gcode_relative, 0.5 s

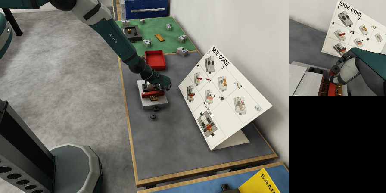R 745 -25 78, 13 25 -96, 91 -42 1, 26, tips 15 18 124, 15 75 125, 6 44 74. Base. Camera 469 -641 710, 19 67 -72, 96 -28 0

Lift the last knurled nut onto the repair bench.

G91 G1 X-1.2 Y-1.3 Z-0.7 A13.0 B-5.9 C-14.2 S14.6
M100 (thumb) 0.2 5.8 0.0
M100 (index) 0.2 -7.5 0.1
